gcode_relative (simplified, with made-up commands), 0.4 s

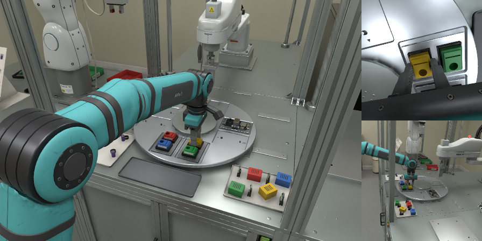R 738 -359 62, 0 0 -100, -93 37 0, 33. Base. Camera -47 -308 647, 84 0 -54, 0 -100 0

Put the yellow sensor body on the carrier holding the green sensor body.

G91 G1 X-0.2 Y0.2 Z-0.4 A0.0 B0.1 C0.0 S47.8
